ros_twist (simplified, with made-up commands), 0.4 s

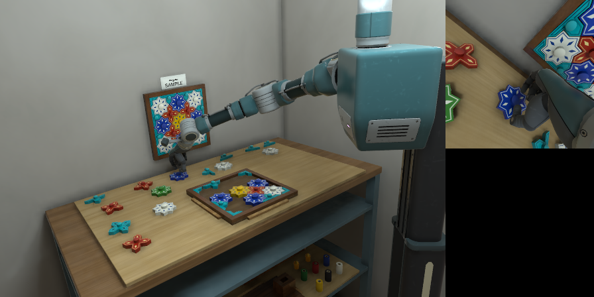R 679 -445 39, -1 1 -100, 70 -71 -1, 16, tips 17 25 107, 17 69 108, 6 43 74, -10 41 66, -21 39 60. Base. Camera 292 830 580, 14 -93 -33, -99 -12 -8

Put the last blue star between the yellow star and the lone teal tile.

twist: {linear: {x: 0.003, y: 0.002, z: -0.045}, angular: {x: -0.01, y: 0.01, z: 0.00}}
gripper: {position: 0.013}
thumb: {thumb_x: 0.002, thumb_y: 0.009, thumb_z: -0.004}
index: {index_x: 0.002, index_y: -0.008, index_z: -0.004}
middle: {middle_x: 0.000, middle_y: 0.000, middle_z: 0.000}
ring: {ring_x: 0.000, ring_y: 0.000, ring_z: 0.000}
little: {little_x: 0.000, little_y: 0.000, little_z: -0.003}
cmd_vel: {linear: {x: 0.000, y: 0.000}, angular: {z: 0.000}}
